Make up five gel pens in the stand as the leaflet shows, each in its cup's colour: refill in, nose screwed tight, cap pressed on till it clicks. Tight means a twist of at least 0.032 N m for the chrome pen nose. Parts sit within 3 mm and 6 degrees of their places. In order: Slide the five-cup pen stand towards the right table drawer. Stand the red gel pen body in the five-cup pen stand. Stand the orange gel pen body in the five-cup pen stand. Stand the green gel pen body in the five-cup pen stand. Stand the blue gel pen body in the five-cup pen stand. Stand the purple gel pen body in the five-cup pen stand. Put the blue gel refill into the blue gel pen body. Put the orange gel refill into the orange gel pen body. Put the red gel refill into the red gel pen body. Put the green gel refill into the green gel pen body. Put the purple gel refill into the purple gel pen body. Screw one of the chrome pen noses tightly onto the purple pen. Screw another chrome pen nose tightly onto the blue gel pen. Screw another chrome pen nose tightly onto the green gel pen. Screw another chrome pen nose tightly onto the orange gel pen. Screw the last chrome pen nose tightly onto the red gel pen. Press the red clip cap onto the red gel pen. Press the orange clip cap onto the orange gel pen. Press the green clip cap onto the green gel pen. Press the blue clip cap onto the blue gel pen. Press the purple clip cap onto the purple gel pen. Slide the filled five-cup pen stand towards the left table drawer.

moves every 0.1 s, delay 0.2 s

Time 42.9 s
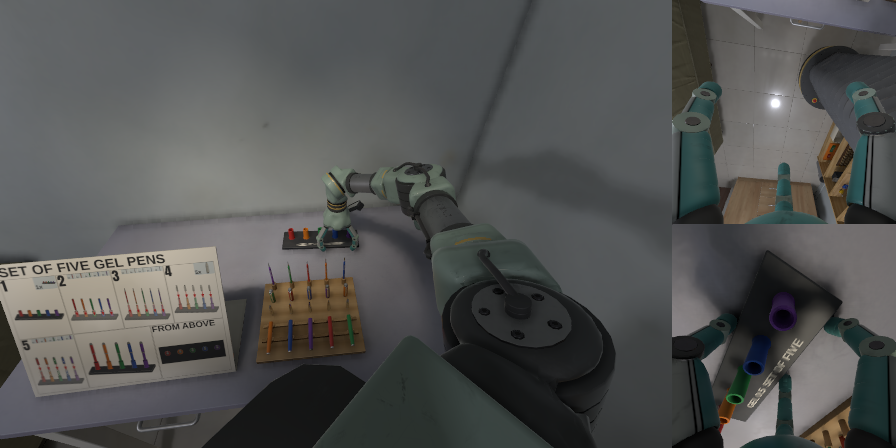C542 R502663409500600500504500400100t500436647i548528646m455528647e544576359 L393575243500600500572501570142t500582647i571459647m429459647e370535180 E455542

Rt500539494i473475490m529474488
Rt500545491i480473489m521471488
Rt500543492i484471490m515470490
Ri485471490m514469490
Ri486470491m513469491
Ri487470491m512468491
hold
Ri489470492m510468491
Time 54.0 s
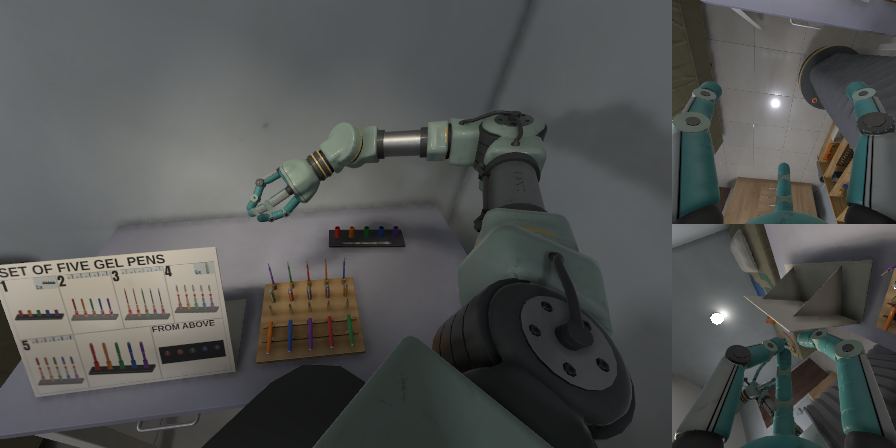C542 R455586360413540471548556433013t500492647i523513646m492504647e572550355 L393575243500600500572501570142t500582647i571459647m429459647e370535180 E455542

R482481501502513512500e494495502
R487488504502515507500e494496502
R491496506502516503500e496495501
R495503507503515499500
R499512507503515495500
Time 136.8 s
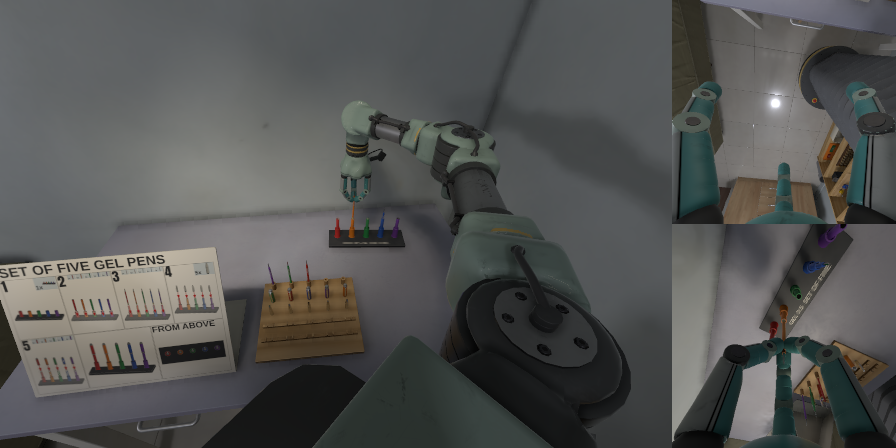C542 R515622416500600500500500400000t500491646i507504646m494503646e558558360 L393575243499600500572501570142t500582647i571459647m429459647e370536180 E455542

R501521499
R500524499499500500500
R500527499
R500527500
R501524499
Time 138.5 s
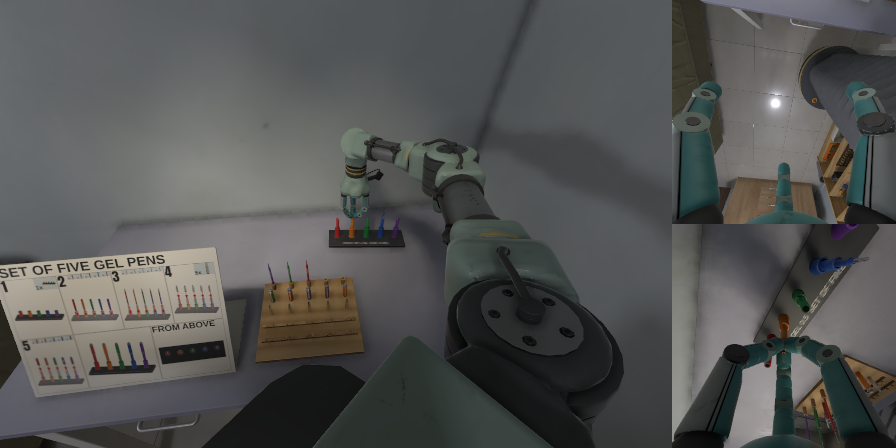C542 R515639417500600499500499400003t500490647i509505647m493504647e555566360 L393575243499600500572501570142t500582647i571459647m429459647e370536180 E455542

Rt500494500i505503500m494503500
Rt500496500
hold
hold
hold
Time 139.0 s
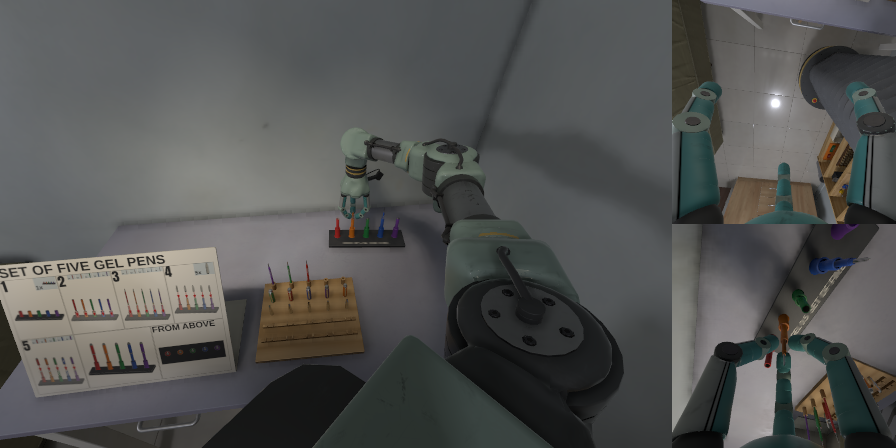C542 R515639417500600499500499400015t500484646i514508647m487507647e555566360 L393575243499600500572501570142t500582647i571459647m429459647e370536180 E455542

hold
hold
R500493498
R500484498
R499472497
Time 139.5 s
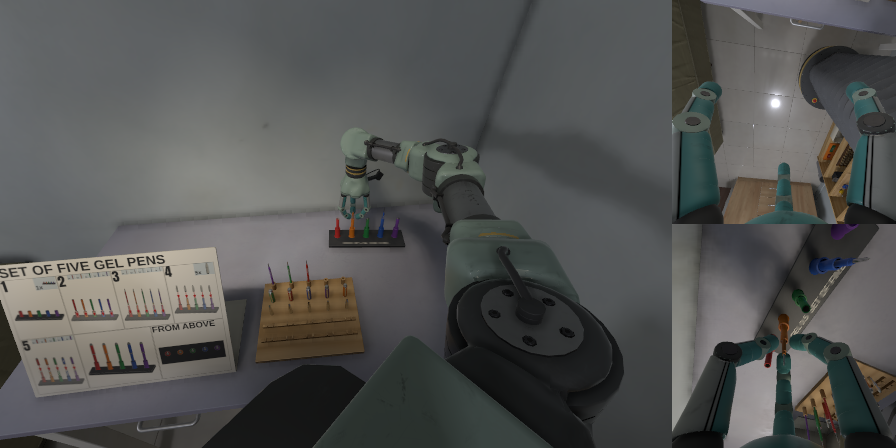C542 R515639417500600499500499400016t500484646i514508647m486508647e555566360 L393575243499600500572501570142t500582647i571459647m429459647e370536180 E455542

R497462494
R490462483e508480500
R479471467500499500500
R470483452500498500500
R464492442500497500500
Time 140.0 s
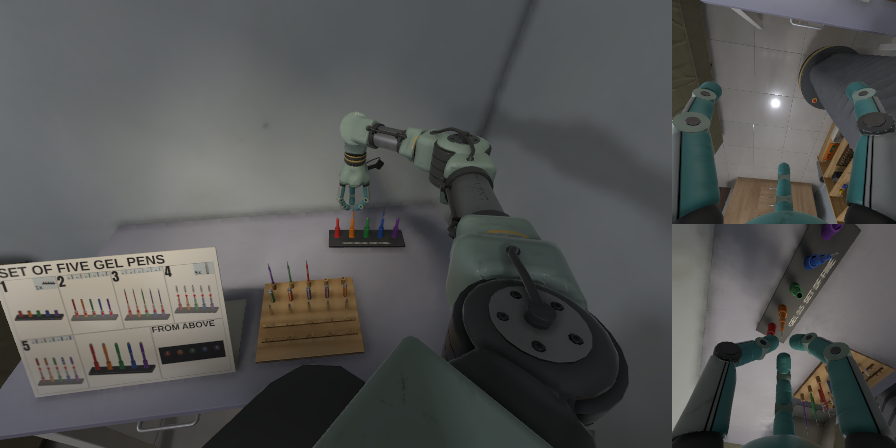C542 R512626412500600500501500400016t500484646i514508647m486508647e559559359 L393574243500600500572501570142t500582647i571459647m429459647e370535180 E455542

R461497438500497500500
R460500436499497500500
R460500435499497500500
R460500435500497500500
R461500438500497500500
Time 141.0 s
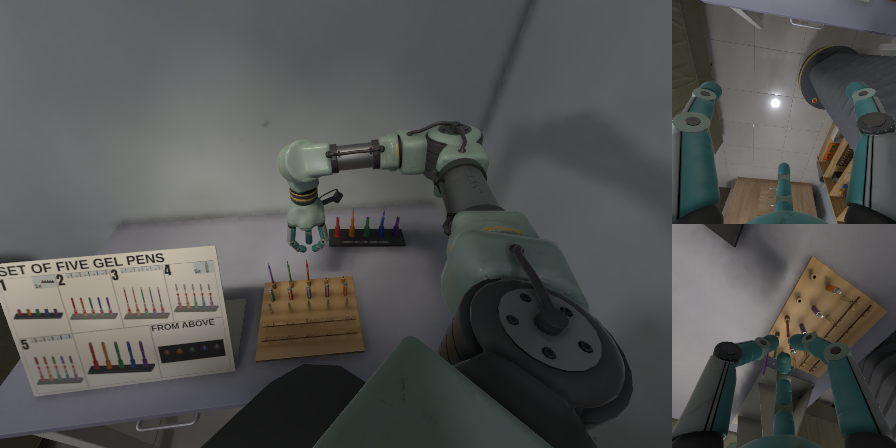C542 R482626366500600500508500400016t500484646i514508647m486508647e552558361 L393574243500600500572500570142t500582647i571459647m429459647e370535180 E455542

hold
R501500499
R501499499
hold
hold
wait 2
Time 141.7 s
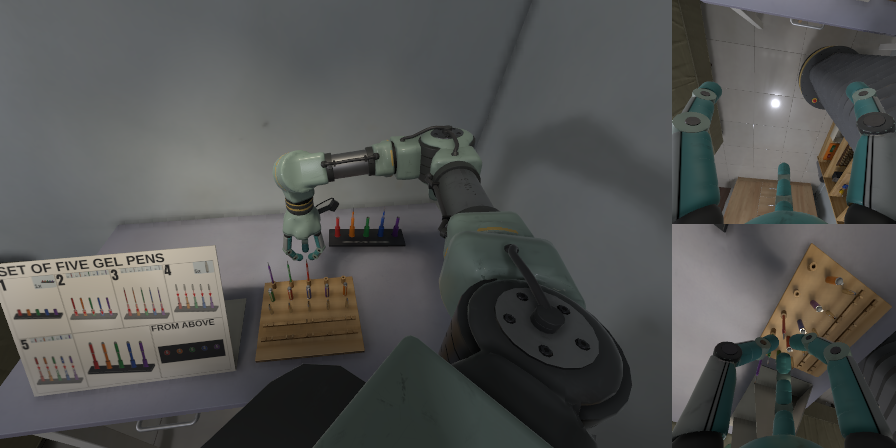C542 R481628365500600500508500400016t500484646i514508647m486508647e551559361 L393574243500600500572501570142t500582647i571459647m429459647e370535180 E455542

hold
R501499500
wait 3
R501505499
R501512499
R501520499
R501525499501499500500e495509500
R501523499e495509500
R501519499
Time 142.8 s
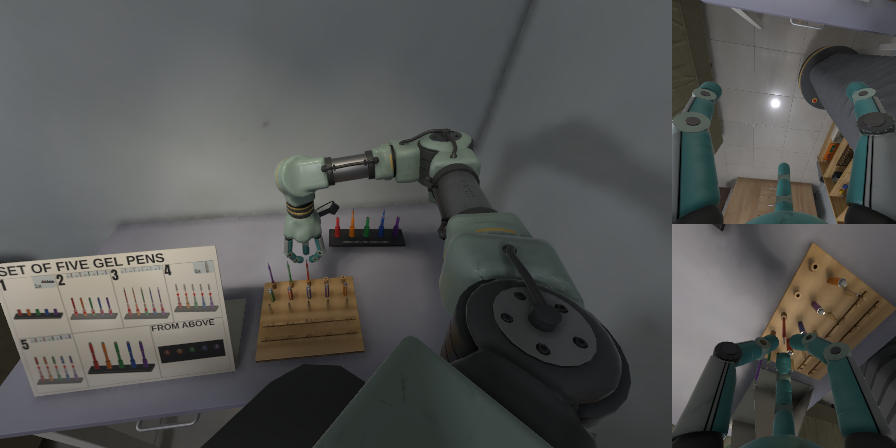C542 R481633365500600500508500400016t500484646i514508647m486508647e551562361 L393574243500600500572501570142t500582647i571459647m429459647e370535180 E455542

R501511499
hold
hold
hold
Rt500504501i496498500m505498500
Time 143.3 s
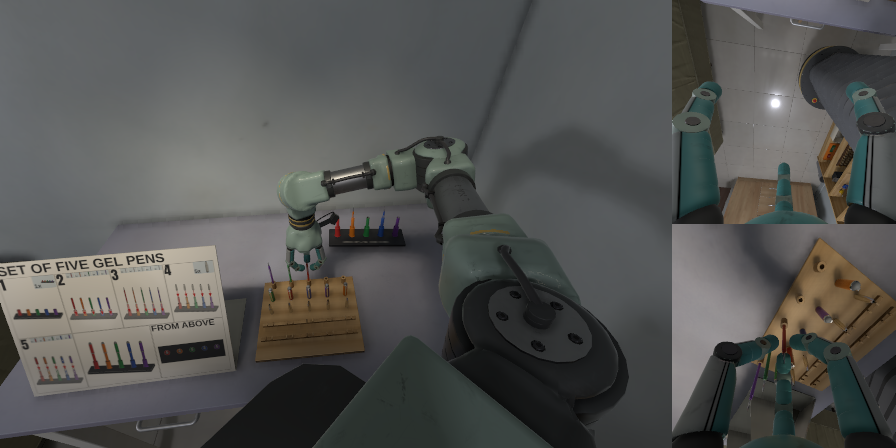C542 R482639365500600500509500400016t500484646i514508647m486508647e550564361 L393574243500600500572501570142t500582647i571459647m429459647e370535180 E455542

Ri495497500
Rt500505500m505497500
Rt500506499i495497499m505497499
Rt500506500i495497500m505497500
Rt500505500i495497500m505497500
Rt500502498i496498497m505497497
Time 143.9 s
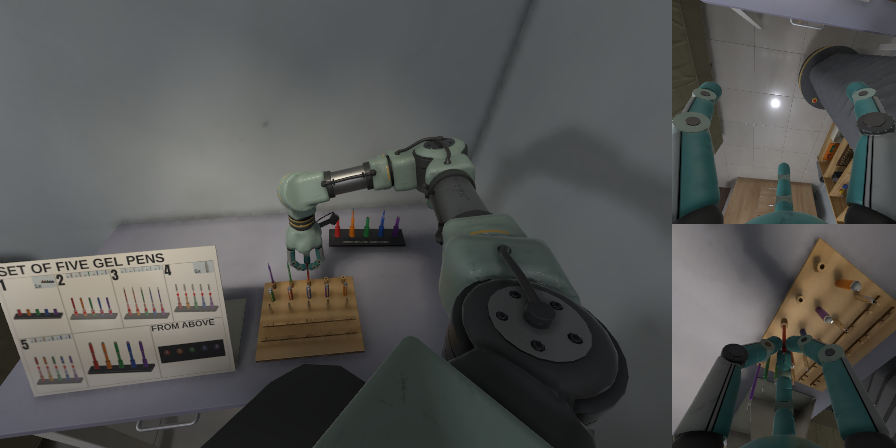C542 R482639365500600500509500400004t500491647i509505647m492505647e550564361 L393574243500600500572501570142t500582647i571459647m429459647e370535180 E455542

Rt500506495i491495493m510494493
Rt500510493i486492489m514492489
Rt500511494i486492491
Ri487493492m512493492
hold
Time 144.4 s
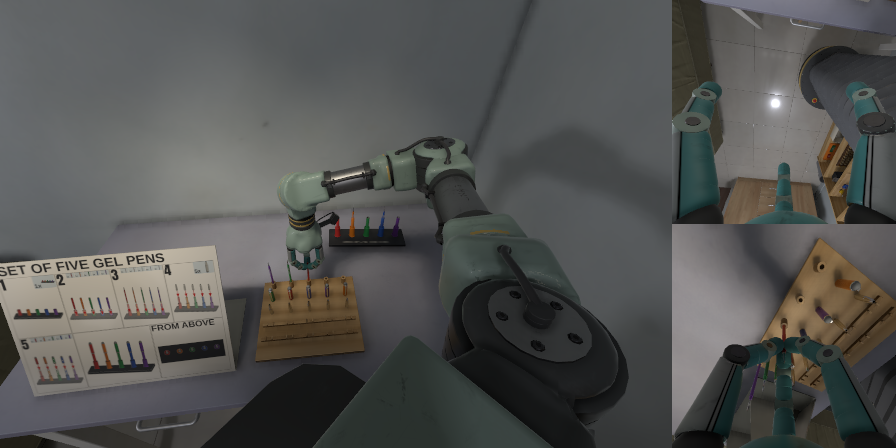C542 R482640365500600500509500400000t500492646i507504646m494503646e550564361 L393574243500600500572501570142t500582647i571459647m429459647e370535180 E455542

hold
hold
R501497499
R501489499
R501477500
R501461501
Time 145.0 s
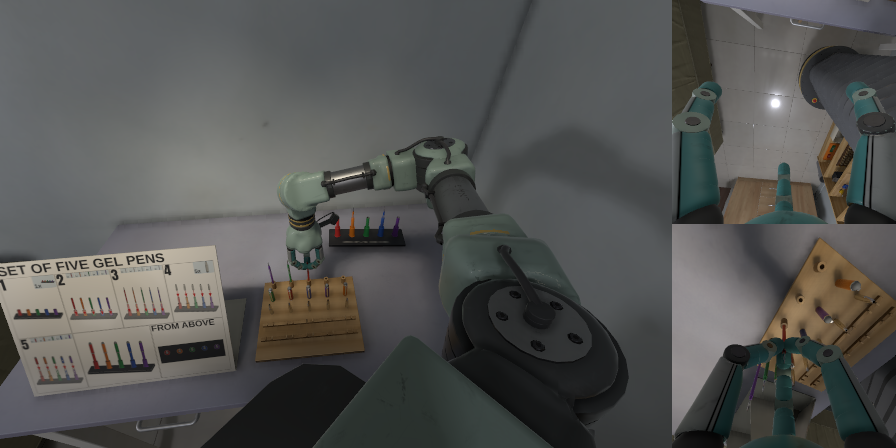C542 R482639365500600500509500400000t500492646i507504646m494503646e550563361 L393574243500600500572501570142t500582647i571459647m429459647e370535180 E455542

R502449505500501500500
R508449519
R515457536500502500500
R522467552500503500500
R527475563500503500500
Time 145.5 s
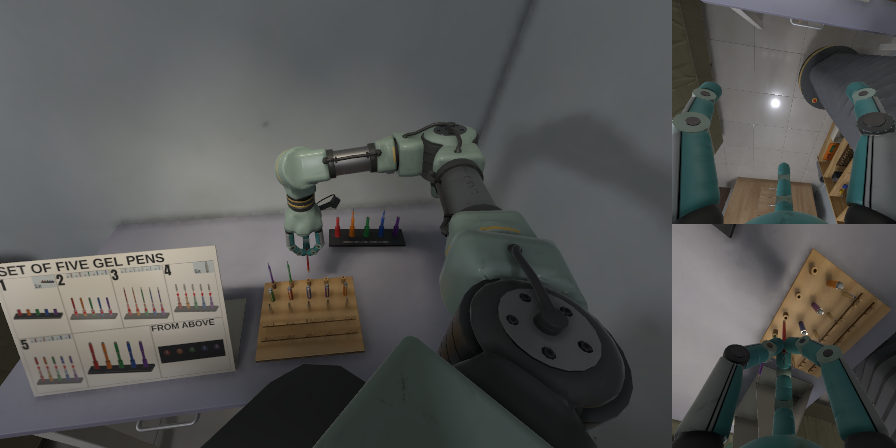C542 R483623369500600501508501400000t500492646i507504646m494503646e554555361 L393574243500600500572500570142t500582647i571459647m429459647e370535180 E455542

R529478568500503500500i488492492
R530480570500503500500
R530480570500504500500
R529482568
R524492557501503500500
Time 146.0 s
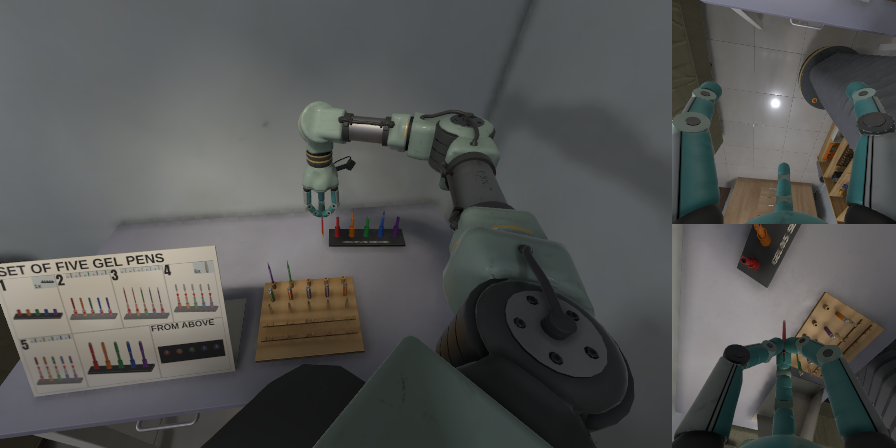C542 R494613396500600500504500400000t500492646i508504646m494503646e555553360 L393574243499600500572501570142t500582647i571459647m429459647e370535180 E455542

R519505543
R512518525
R506524512e487510503
R502519503
hold
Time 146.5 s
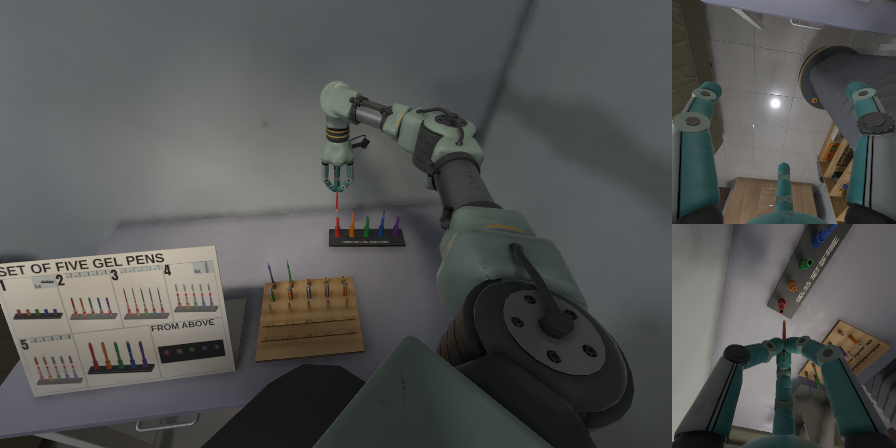C542 R503613416499600500501500400000t500492646i508504646m494503646e548555361 L393574243499600500572501570142t500582647i571459647m429459647e370535180 E455542

hold
hold
hold
hold
hold
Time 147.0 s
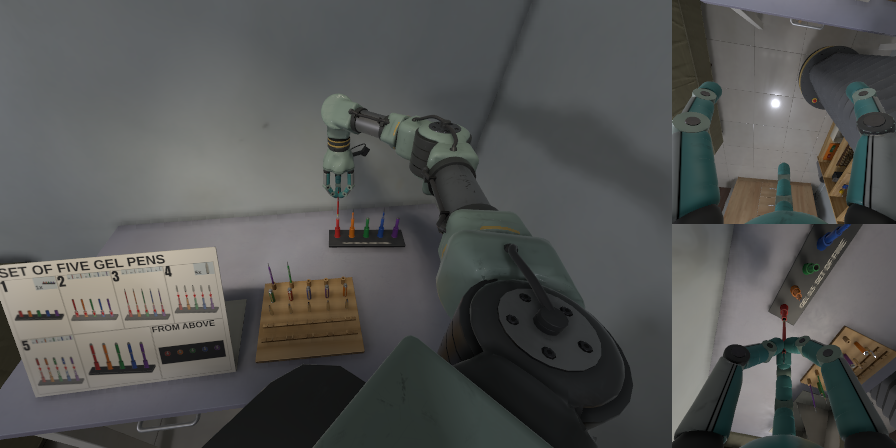C542 R503618417500600500501500400000t500492646i508504646m494503646e548557361 L393575243500600500572501570142t500582647i571459647m429459647e370536179 E455542

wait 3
R500498498
hold
hold
R500499498
R500501498
R500504498
R500505498
R500505498
R501505498i488491492m512494493
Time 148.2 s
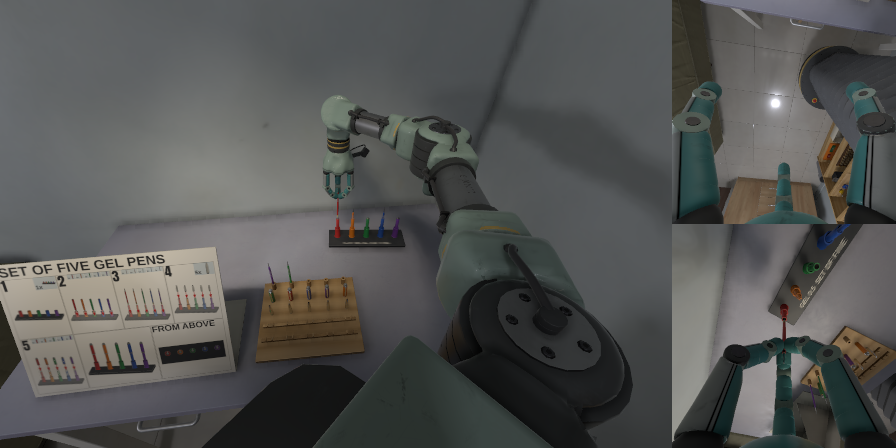C542 R503620416500600500501500400000t500492646i508504646m494503646e548557361 L393575243499600500572501570142t500582647i571459647m429459647e370536180 E455542

R501504498
hold
hold
hold
R500506499
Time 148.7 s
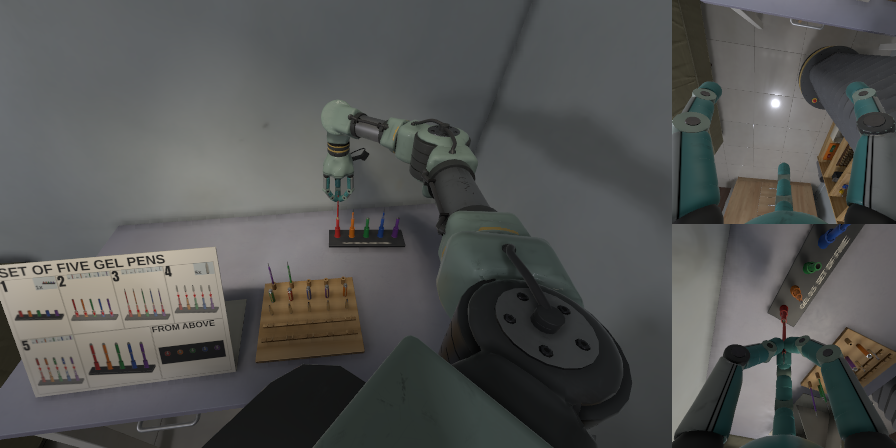C542 R503622416500600500501500400000t500492646i508504646m494504646e548558361 L393575243499600500572501570142t500582647i571459647m429459647e370536180 E455542

R500514498
R499522498500500499500
R500525498
R499527498501500499500
R500527498
R499524498
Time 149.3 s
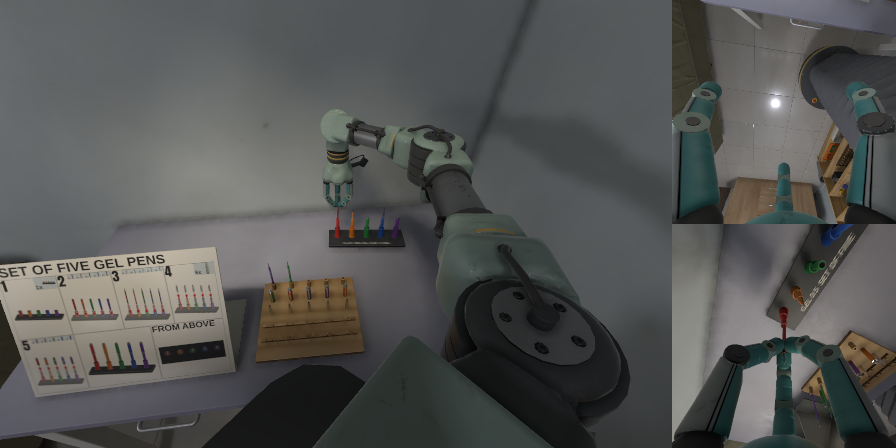C542 R502629416501600500501500400000t500492646i508504646m494504646e547562361 L393575243499600500572501570142t500582647i571459647m429459647e370536180 E455542

R500519498
R500511498
hold
R500500499
hold
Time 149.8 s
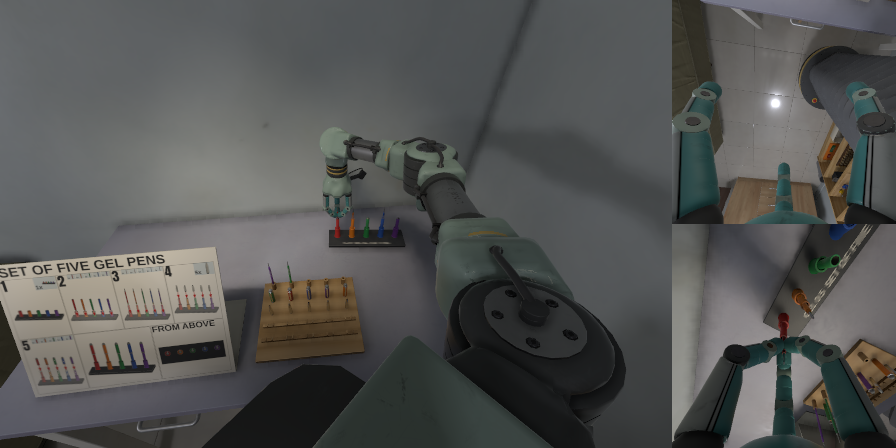C542 R502638416501600501501501400000t500492646i508504646m494504646e546566361 L393575243500600500572501570142t500582647i571459647m429459647e370536179 E455542

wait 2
R501499498500500499500t500505497i494496496m506496496
Rt500501500i499500500m501500500
Rt500498500i501501500m499501500
R500498499t500497500i502501500m498501500
Rt500496499i503501499m497502499
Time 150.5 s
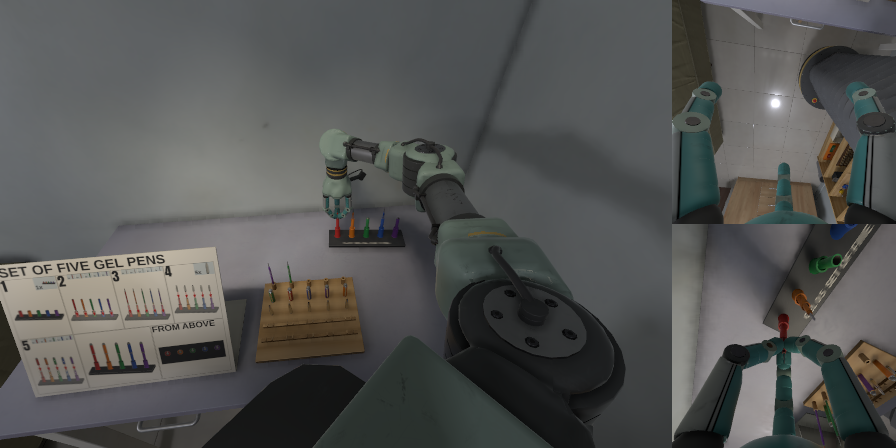C542 R502639416502600501501501400002t500491647i509504647m493504647e545566361 L393575243500600500572501570142t500582647i571459647m429459647e370536180 E455542

Rt500495500i505503500m494503500
Ri504503500
hold
hold
hold
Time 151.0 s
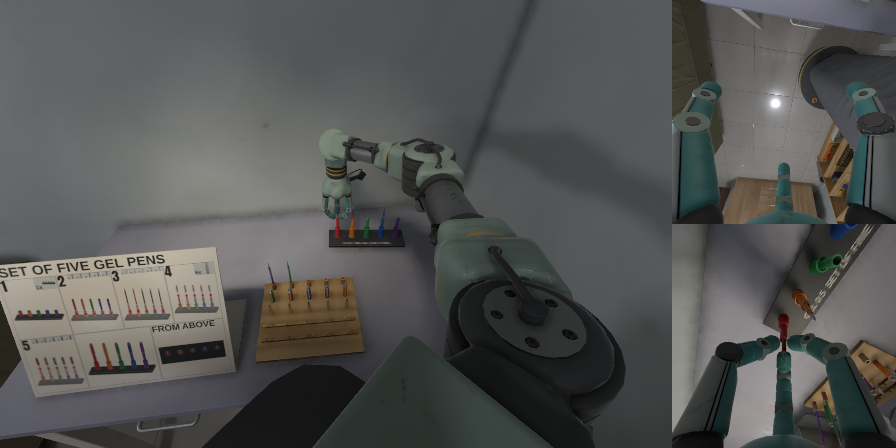C542 R502639416502600501501501400014t500485646i513507646m487507646e545566361 L393575243500600500572501570142t500582647i571459647m429459647e370536179 E455542

R501493499
R501484499
R499472497
R497461493
R490461482
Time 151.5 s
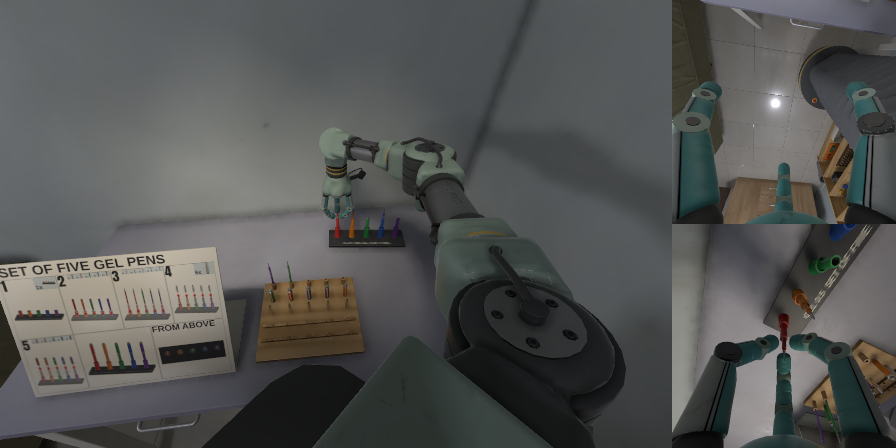C542 R502636416502600501501501400016t500485646i514508646m486508647e546565361 L393575243500600500572501570142t500582647i571459647m429459647e370536179 E455542

R480471466500499501500e510483500
R471483451500498501500
R465493442499497501500
R462497437499497500500
R461499436499497500500
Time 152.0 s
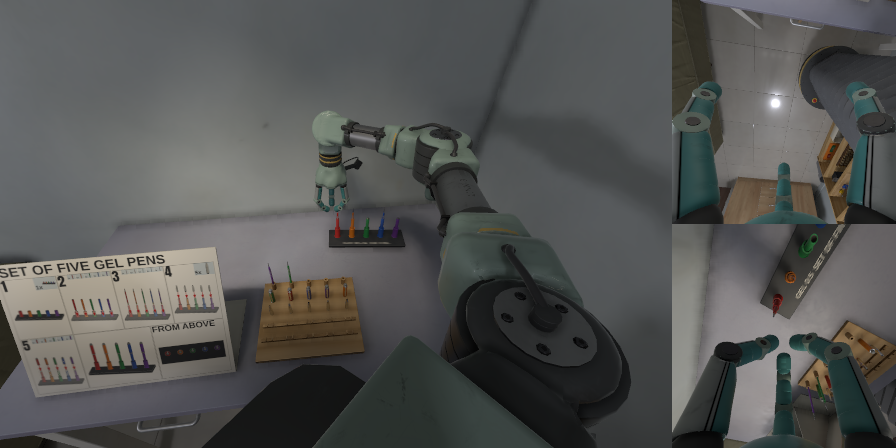C542 R495625405501600502502502400016t500484646i514508646m486508647e551559361 L393575243499600500572501570142t500582647i571459647m429459647e370536180 E455542

R460499435499497500500
R461500435
R462500437498497501500
R465500442e472496503
R472504454499498501500
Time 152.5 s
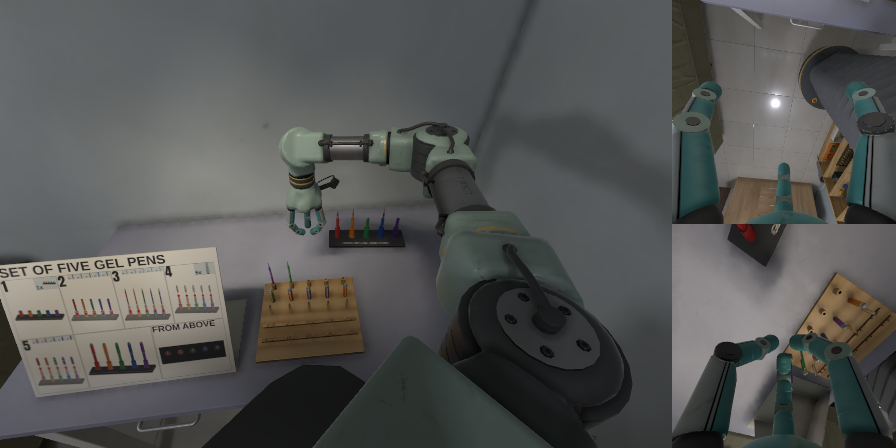C542 R478625379501600501506501400016t500484646i514508646m486508647e545558362 L393575243500600500572501570142t500582647i571459647m429459647e370536180 E455542

R483511470
R492512484
R498509493
hold
hold
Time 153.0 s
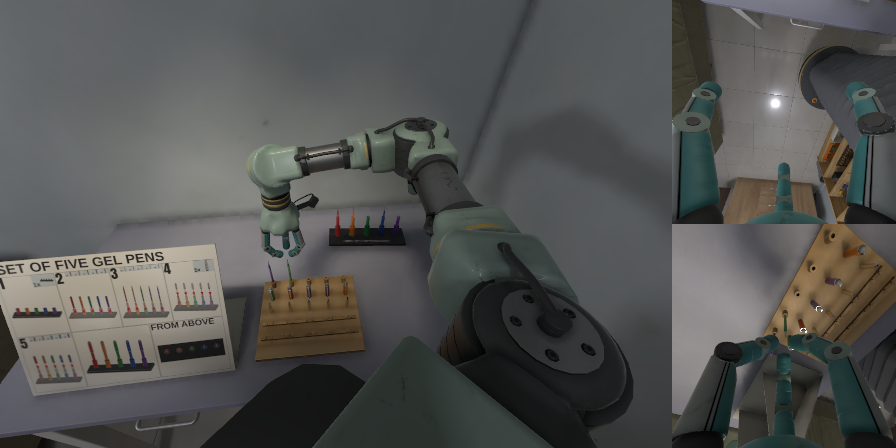C542 R469626364500600500508500400016t500484646i514508646m486508647e539557363 L393573243500600500572500570142t500582647i571459647m429459647e371534180 E455542

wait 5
R501499500
hold
R501500500
hold
R501499500
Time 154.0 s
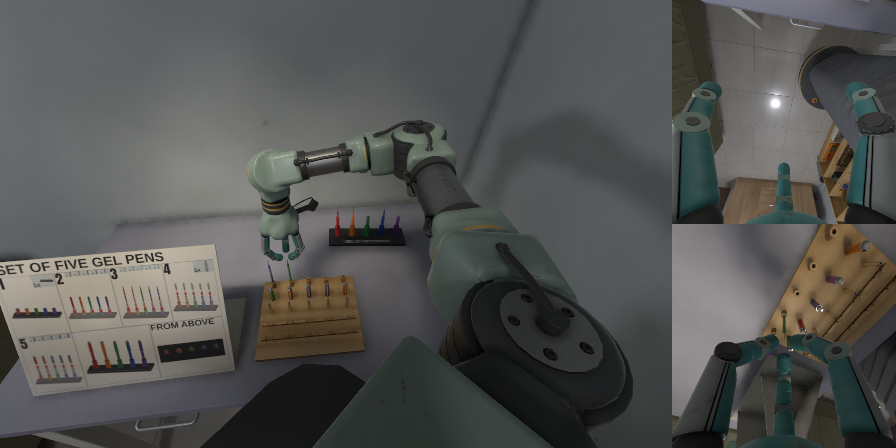C542 R469627364500600500508500400016t500484646i514508646m486508647e539557362 L393573243500600500572500570142t500582647i571459647m429459647e370535180 E455542

hold
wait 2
R501505499500499500500
R502513499
R502521499
R501525499
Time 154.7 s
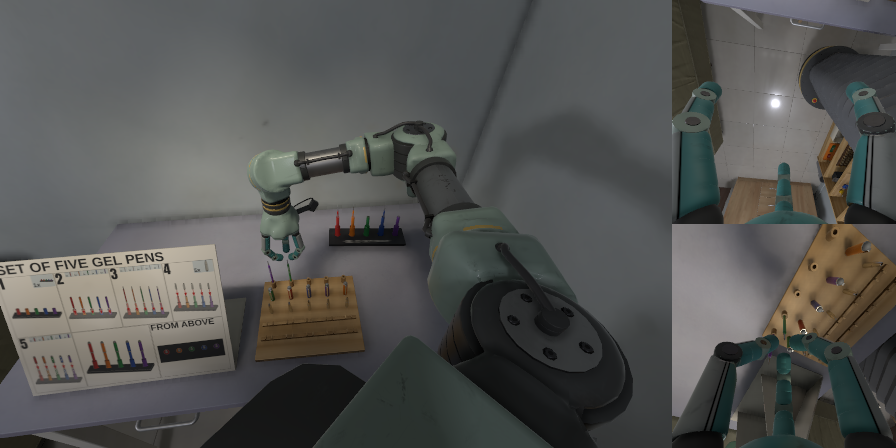C542 R469629364500600500509500400016t500484646i514508646m486508647e539558362 L393573243500600500572500570142t500582647i571459647m429459647e370535180 E455542

R501524499
R501519499
R501511499
hold
hold
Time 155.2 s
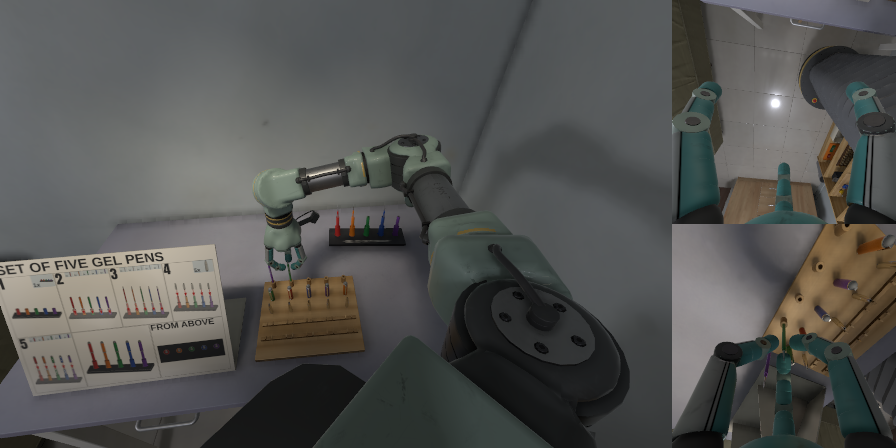C542 R469638364500600500509500400016t500484646i514508646m486508647e538563362 L393573243500600500572500570142t500582647i571459647m429459647e370535180 E455542

hold
Rt500504500i497499500m504498500
Rt500505500i496498500m505498500
Rm505498500
Rt500505500i496498500m505497500
Rt500505500i496498500m505497500
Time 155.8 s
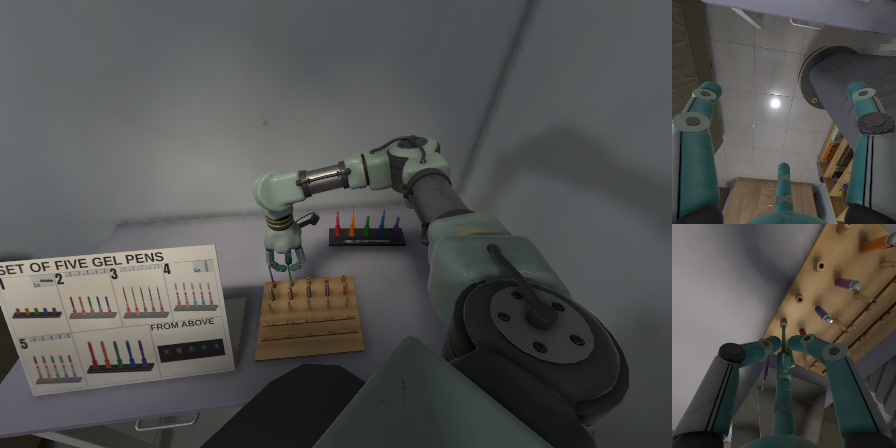C542 R469639364500600500509500400008t500489646i511506646m490506647e538564362 L393573243500600500572500570142t500582647i571459647m429459647e370535180 E455542

Rt500505500i496498500m505497500
Rt500501499i498499499m503498498
Rt500505496i493495495m508495494
Rt500509494i488493492m513493491
Rt500511494i487492491m514492491
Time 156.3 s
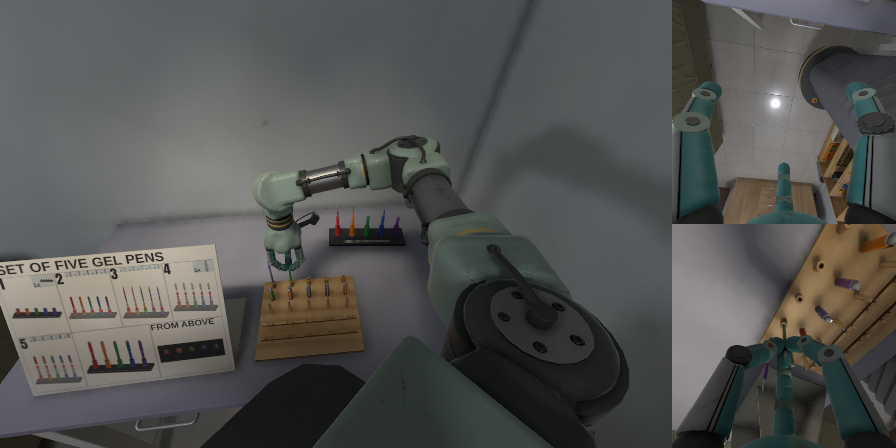C542 R469639364500600500509500400002t500492647i509505647m493504647e538564362 L393573243500600500572500570142t500582647i571459647m429459647e370535180 E455542

Rt500510495m513493492
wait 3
R501497500
R501489500
R501478500
R501462500
R504452502
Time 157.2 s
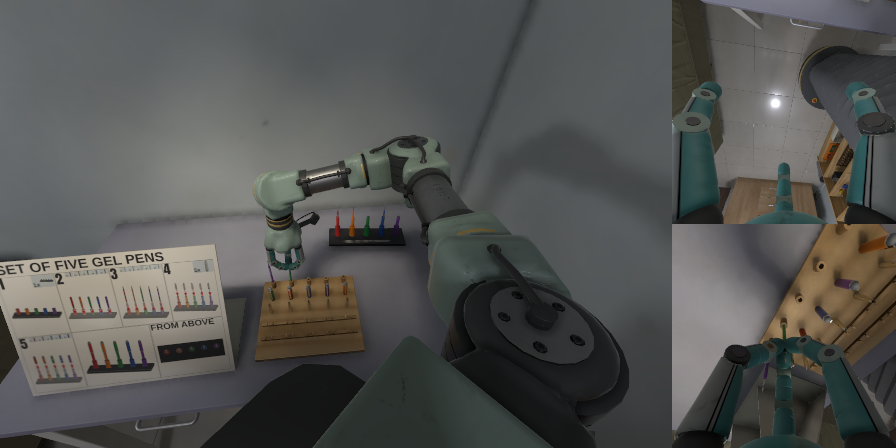C542 R469637364500600500509500400000t500492646i508505646m494503646e539562362 L393573243500600500572501570142t500582647i571459647m429459647e370535180 E455542

R515452512
R528459524500501500500
R542470537500502500500
R550479545
R555484549500502500500
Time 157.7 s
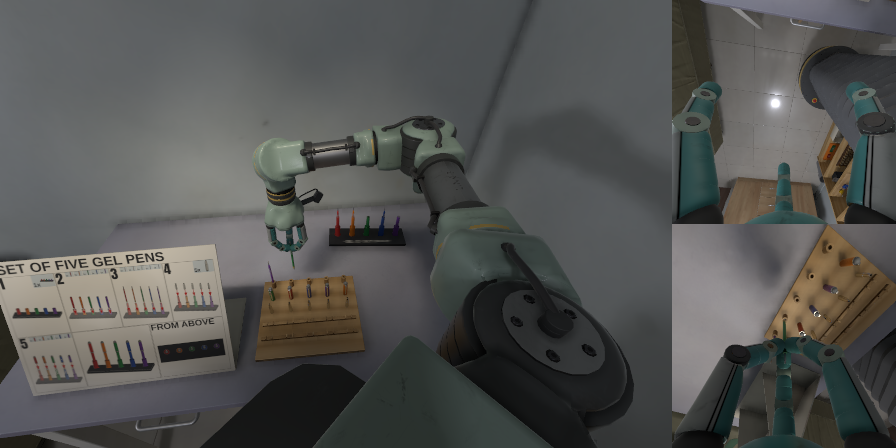C542 R475620369500600500508500400000t500492646i508505646m494503646e547553362 L393573243500600500572500570142t500582647i571459647m429459647e371535180 E455542

R556486549500502500500
R557486550500503500500
R557486550
R557487550500503499500
R556486549
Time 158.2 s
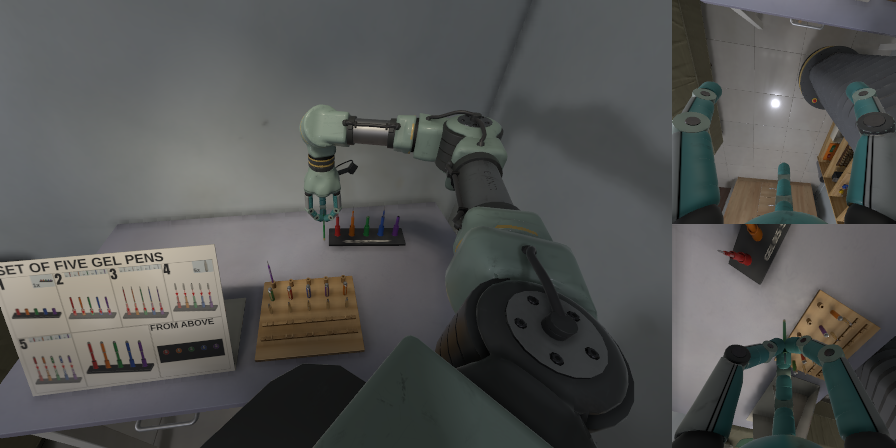C542 R497614390499600500505500400000t500492646i508505646m494503646e562553358 L393573243500600500572501570142t500582647i571459647m429459647e370535180 E455542

R556486549500502499500
R554488548501502500500e502497499
R546498540501502500500e497498501
R535509530e495503502
R521520517501501499500
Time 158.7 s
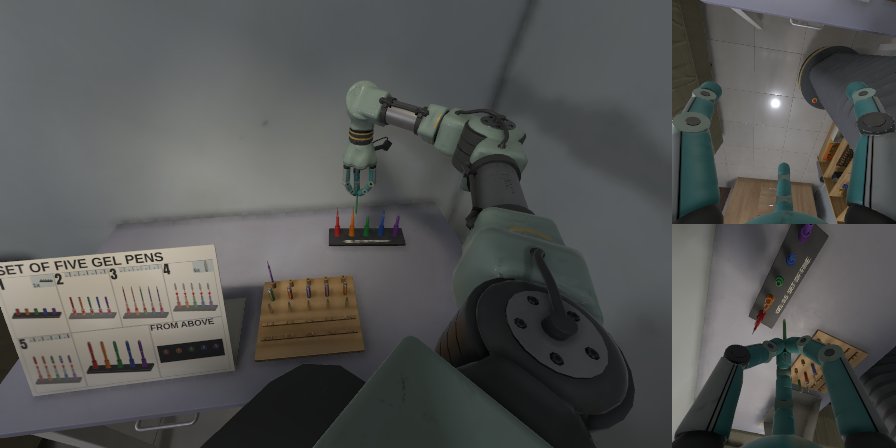C542 R520609411499600499502499400000t500492646i508505646m494503646e566552357 L393573243500600500572501570142t500582647i571459647m429459647e370535180 E455542

R509524507
R503518501
hold
R500501498
Rm513495492
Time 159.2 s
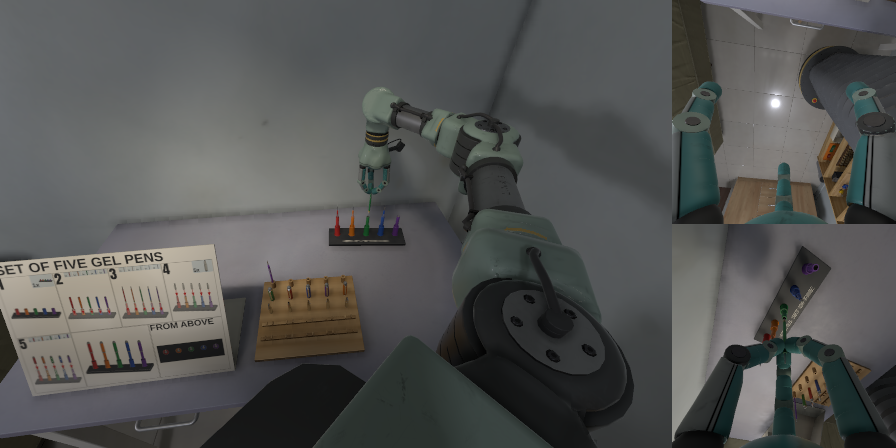C542 R528617417500600499501499400000t500492646i508505646m494503646e566555357 L393573243500600500572501570142t500582647i571459647m429459647e370534180 E455542

hold
hold
hold
hold
hold
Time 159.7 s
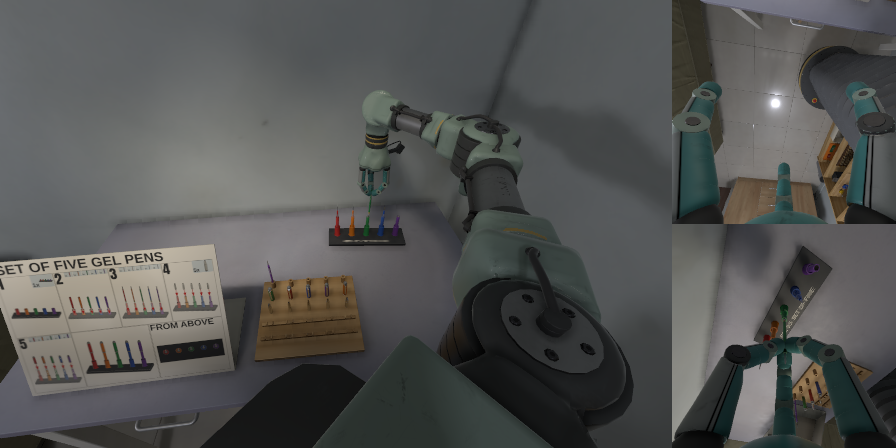C542 R528617417500600500501500400000t500493646i508505646m494504646e566555357 L393573243499600500572501570142t500582647i571459647m429459647e370534180 E455542

hold
hold
R499498498
Rm512493493
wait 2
R500498498
R499500497
R498502497
R498503497
